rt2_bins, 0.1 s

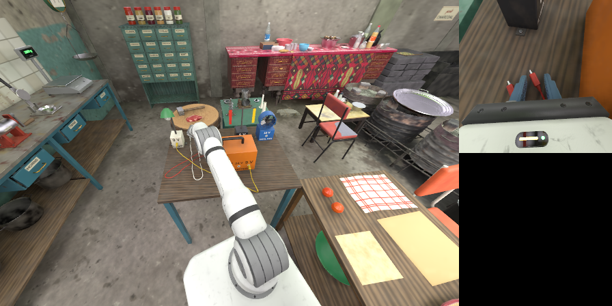R 777 -162 16, -1 -67 -74, -100 2 0, 34. Base. Camera -3 116 757, 64 -30 -70, -42 -91 0

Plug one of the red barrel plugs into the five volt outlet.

0 128 128 128 128 128 128 255 128 128 128
